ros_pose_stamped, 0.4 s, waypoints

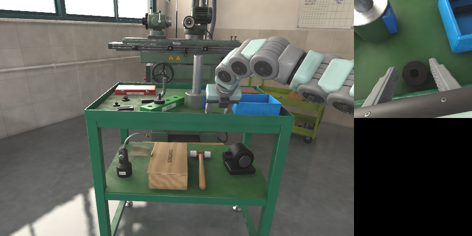R 681 293 23, 64 8 -76, 13 -99 0, 60. Base. Camera -176 358 316, 93 9 -35, 11 -99 2
pose: {position: {x: 0.6811, y: 0.2934, z: 0.0226}, orientation: {x: -0.937, y: -0.059, z: -0.343, w: 0.022}}
gripper: {position: 0.0602}
base: {forward: 0.0000, left: 0.0000, turn_left: 0.000}

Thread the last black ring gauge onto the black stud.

pose: {position: {x: 0.6813, y: 0.2926, z: 0.0208}, orientation: {x: -0.937, y: -0.062, z: -0.344, w: 0.022}}
gripper: {position: 0.0202}
base: {forward: -0.0002, left: 0.0001, turn_left: 0.000}
